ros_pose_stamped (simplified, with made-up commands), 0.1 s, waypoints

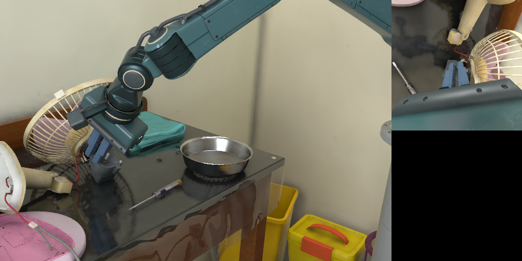R 645 41 74, 37 -44 -82, 74 -39 54, 8. Camera 536 856 426, -8 -93 -35, -100 7 4
pose: {position: {x: 0.6452, y: 0.0410, z: 0.0743}, orientation: {x: 0.832, y: 0.467, z: 0.058, w: 0.294}}
gripper: {position: 0.0081}

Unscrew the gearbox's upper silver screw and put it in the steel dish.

pose: {position: {x: 0.6469, y: 0.0398, z: 0.0725}, orientation: {x: 0.832, y: 0.466, z: 0.057, w: 0.296}}
gripper: {position: 0.0091}
